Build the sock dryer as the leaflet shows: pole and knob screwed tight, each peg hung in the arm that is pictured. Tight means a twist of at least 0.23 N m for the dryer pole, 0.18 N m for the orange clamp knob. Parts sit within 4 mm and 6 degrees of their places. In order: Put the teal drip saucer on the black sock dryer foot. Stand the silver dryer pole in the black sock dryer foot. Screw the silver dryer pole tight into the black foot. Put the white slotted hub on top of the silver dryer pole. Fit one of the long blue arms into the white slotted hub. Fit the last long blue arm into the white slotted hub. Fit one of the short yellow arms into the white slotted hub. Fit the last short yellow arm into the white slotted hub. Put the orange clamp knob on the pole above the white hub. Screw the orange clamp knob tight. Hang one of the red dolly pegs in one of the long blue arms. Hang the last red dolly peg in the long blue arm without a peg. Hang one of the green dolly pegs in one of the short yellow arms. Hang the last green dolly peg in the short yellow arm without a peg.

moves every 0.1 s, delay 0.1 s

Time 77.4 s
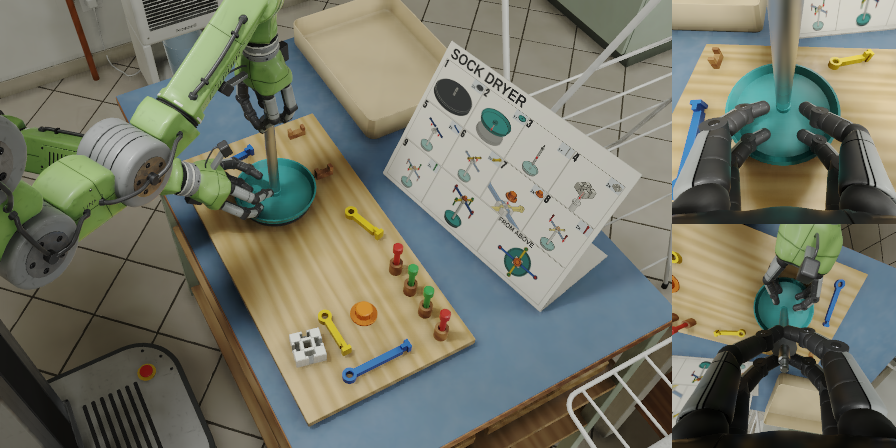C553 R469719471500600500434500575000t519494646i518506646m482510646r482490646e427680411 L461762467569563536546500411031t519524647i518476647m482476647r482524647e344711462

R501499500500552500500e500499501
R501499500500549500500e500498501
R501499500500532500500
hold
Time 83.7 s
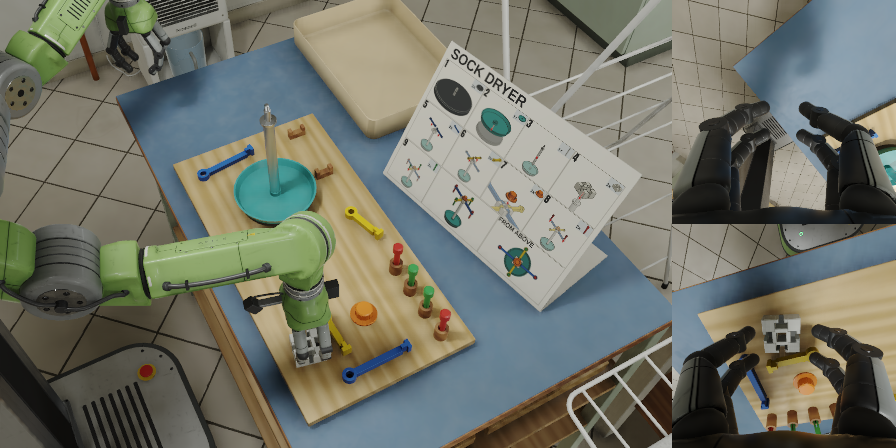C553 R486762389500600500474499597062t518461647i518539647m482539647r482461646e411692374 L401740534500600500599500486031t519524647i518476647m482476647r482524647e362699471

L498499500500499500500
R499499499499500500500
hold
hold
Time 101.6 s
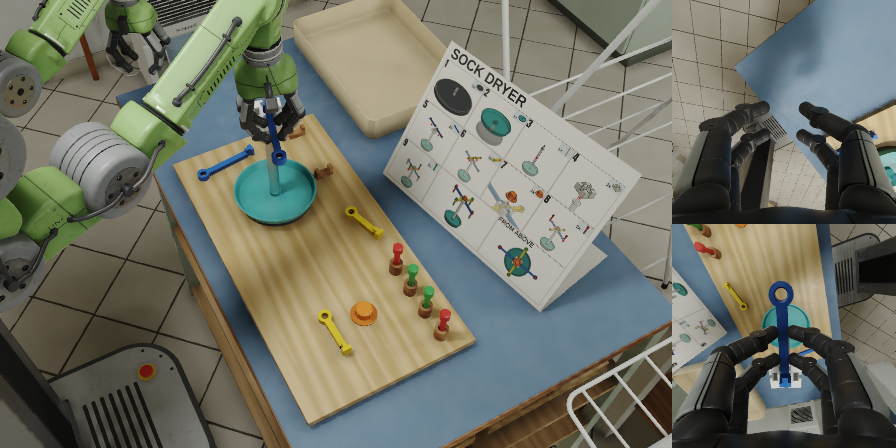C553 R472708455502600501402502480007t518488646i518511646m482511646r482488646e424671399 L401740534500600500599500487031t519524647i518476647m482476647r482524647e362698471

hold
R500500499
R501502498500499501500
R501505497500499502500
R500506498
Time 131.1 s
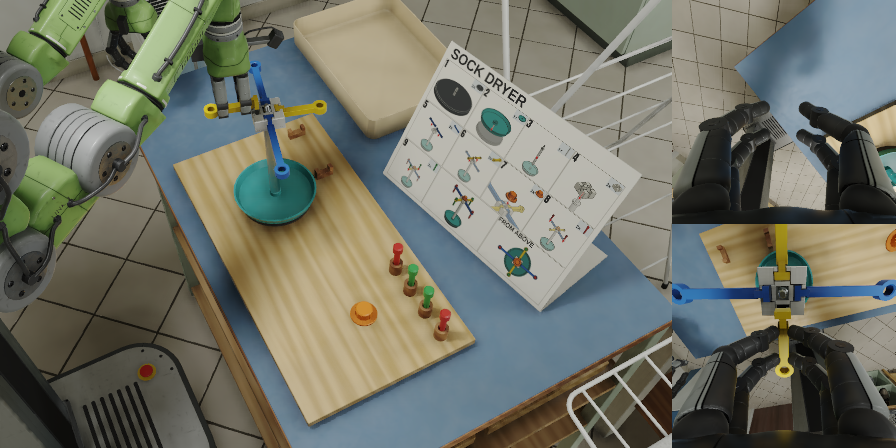C553 R455708468499600501524501403007t518488647i518511647m482511647r482488647e419668404 L401740534500600500599500487031t519524647i518476647m482476647r482524647e362699471

R499505499500500499500
R499505499
R499505499
R500505498
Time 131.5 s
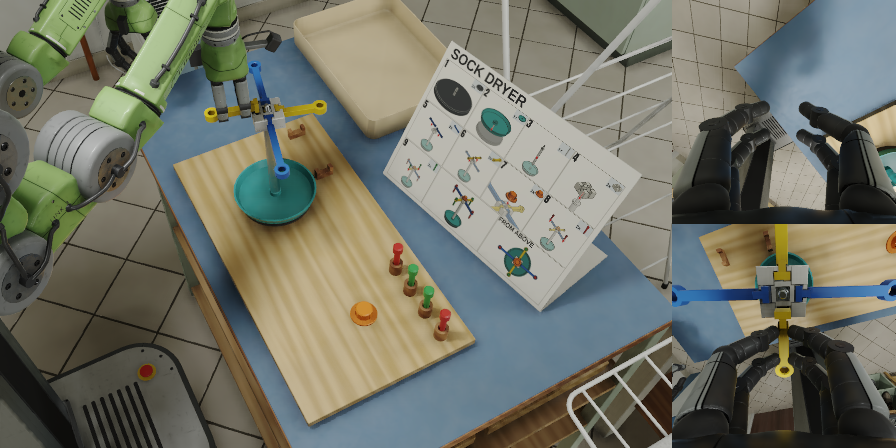C553 R455710468500600500524500403007t518488647i518511647m482511647r482488647e418670404 L401740534500600500599500487031t519524647i518476647m482476647r482524647e362699471

R500505498
R499504498
R499504499
R499505499
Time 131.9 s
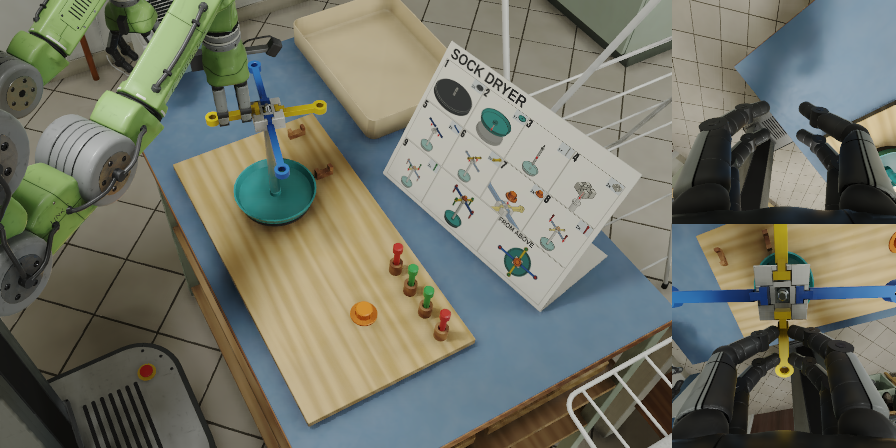C553 R455712468500600500524500403007t518488647i518511647m482511647r482488647e418671403 L401740534500600500599500487031t519524647i518476647m482476647r482524647e362699471

R500505498
R500505498
R500504498
R499502499
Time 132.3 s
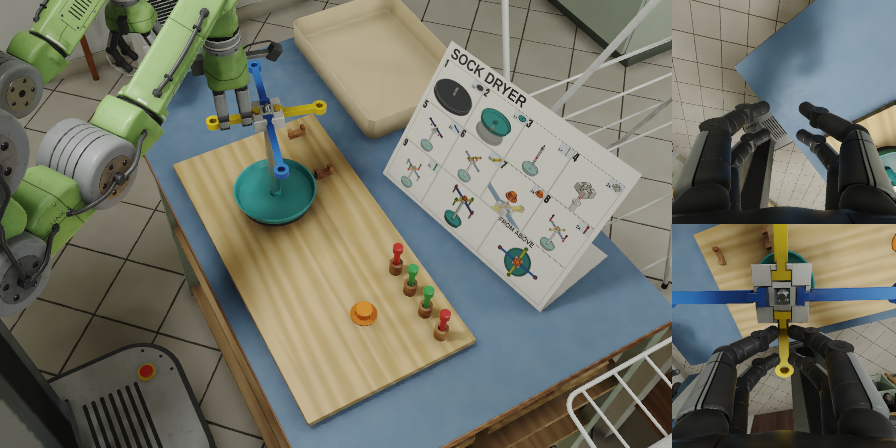C553 R455714468500600500524500403007t518488647i518511647m482511647r482488647e418673403 L401740534500600500599500487031t519524647i518476647m482476647r482524647e362699471

hold
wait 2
Rt500505498i500493497m500494497r500507497
Rt500501500i500499500m500499500r500501500
Rt500499500i500501500m500501500r500499500
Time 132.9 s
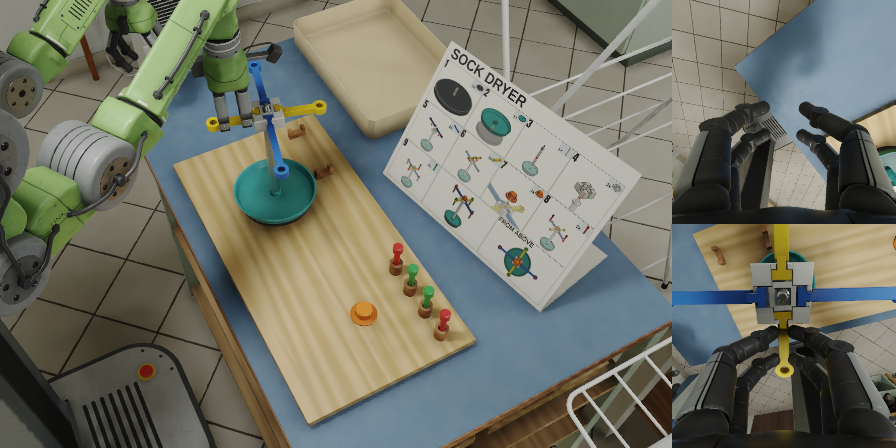C553 R455715468500600501524500403008t518488647i518512647m482512647r482488647e418673403 L401740534500600500599500487031t519524647i518476647m482476647r482524647e362699471

R500498498t500498500i500501500m500501500r500498500
R500489498t500498500i500502500m500502500r500498500
R501478498t500497500i500503500m500502500r500497500e503492504 Le500499500
R508473498t500493500i500508500m500508500r500493500
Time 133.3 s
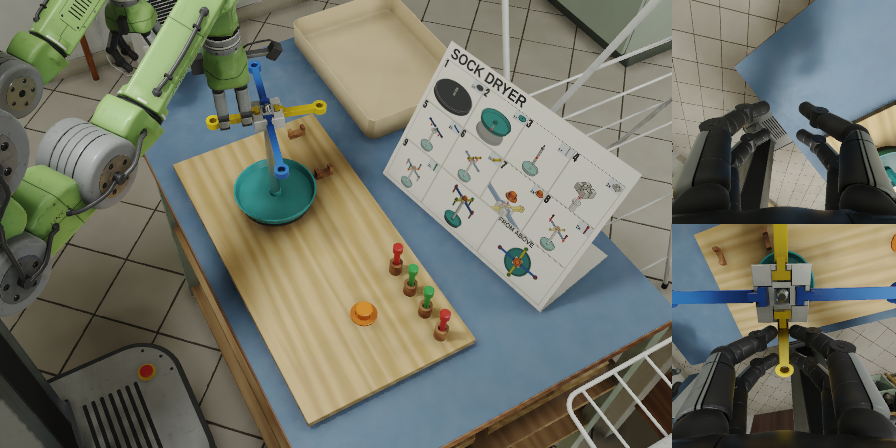C553 R455712468500600501524500403012t518486647i518514647m482514647r482486647e418672403 L401740534500600500599500487031t519524647i518476647m482476647r482524647e362699471

R519477496
R537484492m500505500
R552490489
R561496486
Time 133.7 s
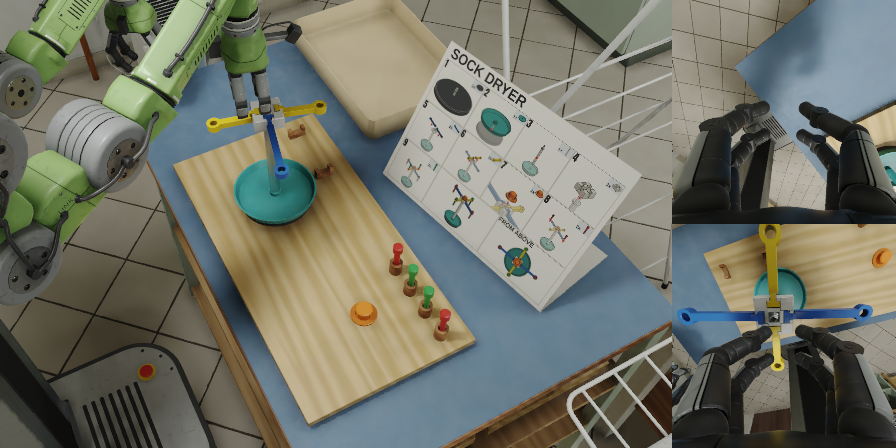C553 R466704466500600500524500403026t518479647i518521647m482521647r482479647e423667406 L401740534500600500599500487031t519524647i518476647m482476647r482524647e362699471

R562501484
R561506480500501499500
R558510477
R553515471
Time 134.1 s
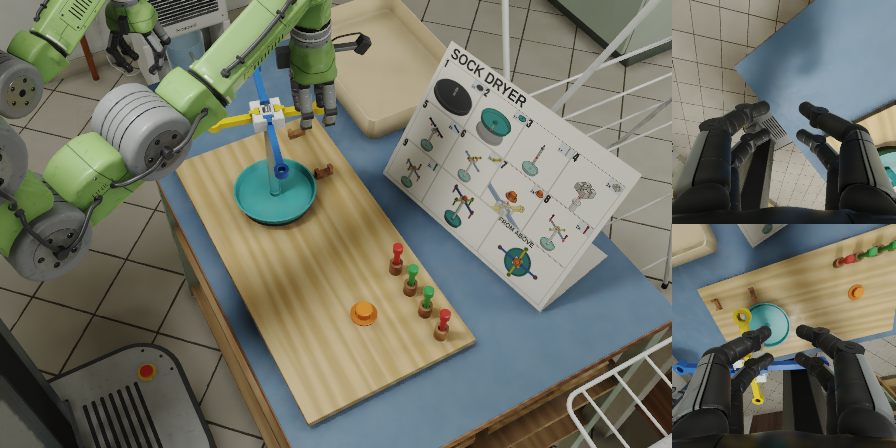C553 R492705460499600500523500403027t518479647i518521647m482521647r482479647e436663408 L401740534500600500599500487031t519524647i518476647m482476647r482524647e362699471

R547520464
R536527457
R525533451
R513539449
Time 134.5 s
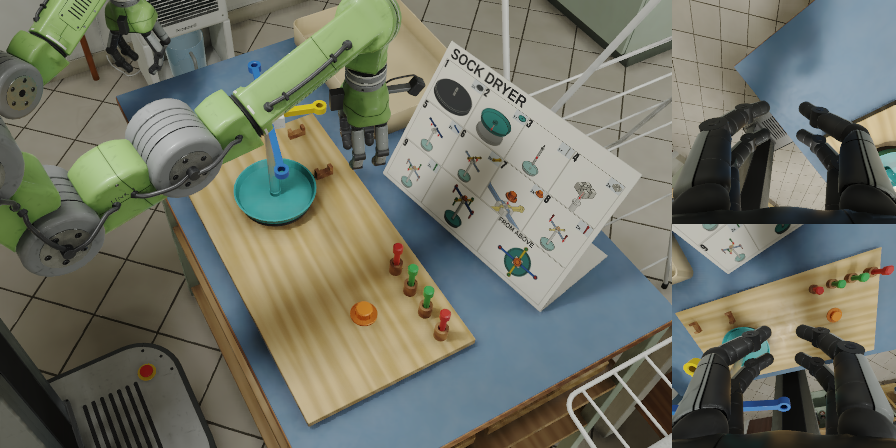C553 R510715445500600500523500403027t518479647i518521647m482521647r482479647e446666404 L401740534500600500599500487031t519524647i518476647m482476647r482524647e362699471

R504541450
R499544452
R497545455499501500500
R497548457
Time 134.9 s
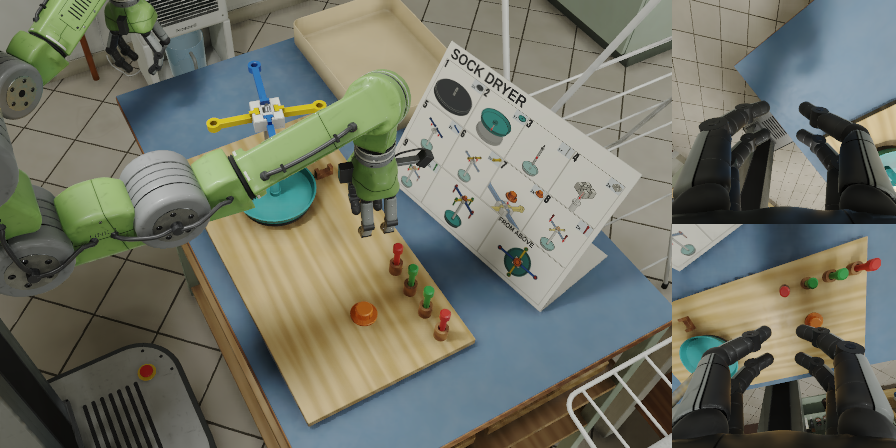C553 R512732424500600500523500403027t518479647i518521647m482521647r482479647e443677393 L401740534500600500599500487031t519524647i518476647m482476647r482524647e362699471

R497550461
R497550467
R496546474
R497536483
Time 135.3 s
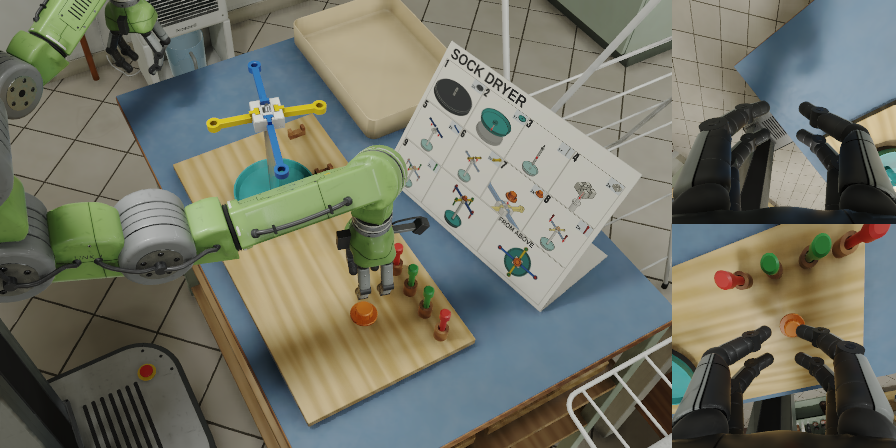C553 R511755408499600500522500402027t518479647i518521647m482521647r482479647e438689384 L401740534500600500599500487031t519524647i518476647m482476647r482524647e362699471

R498525492
R499512498
hold
R499499500
